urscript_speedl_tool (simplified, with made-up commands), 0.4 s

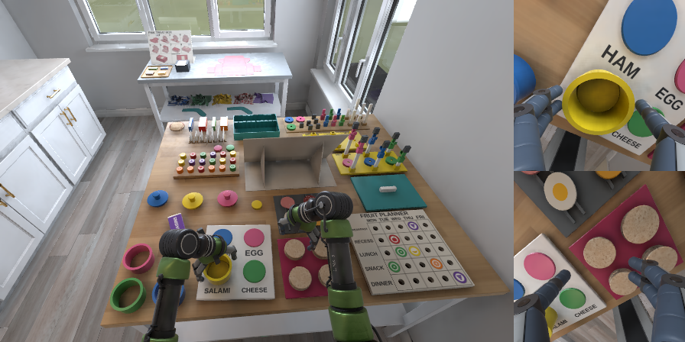R 133 722 402, 0 100 0, 88 0 -47, 83, tips 0 -51 146, 12 49 147, -12 49 147. L -130 775 331, 1 100 1, 86 -2 50, 104, tips 0 61 145, 12 -60 146, -12 -60 146. Base. Camera 1691, 0 71 70, 100 0 0

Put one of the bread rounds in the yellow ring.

right: speedl(in_tool([0.006, -0.002, 0.060, 0.00, 0.00, 0.02]), a=5)
right: rq_move(88)
right: set_thumb([0.000, 0.000, 0.000])
right: set_index([0.000, 0.000, 0.000])
right: set_middle([0.000, 0.000, 0.000])
left: speedl(in_tool([0.085, 0.007, -0.064, 0.00, 0.00, -0.02]), a=5)
left: rq_move(72)
left: set_thumb([0.000, -0.021, 0.000])
left: set_index([0.000, 0.023, 0.000])
left: set_middle([0.000, 0.025, 0.000])
set_base([0.000, 0.000, 0.000])
